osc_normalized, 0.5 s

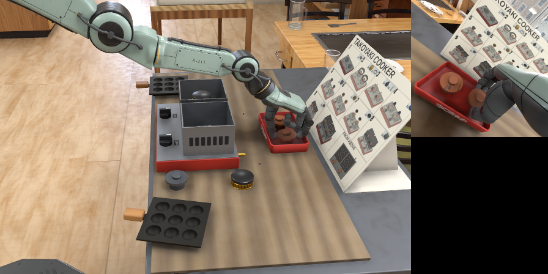R 832 -258 46, 6 -3 -100, 91 -41 7, 49, tips 19 22 148, 31 89 150, 8 90 150, -13 52 68. Camera 95 -1100 719, 41 74 -53, 87 -49 0

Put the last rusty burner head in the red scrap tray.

[0.001, -0.001, 0.006, 0.000, 0.000, 0.000, 0.09, -0.012, -0.176, 0.038, 0.013, 0.103, 0.019, -0.001, 0.102, 0.024, 0.000, 0.000, 0.011]
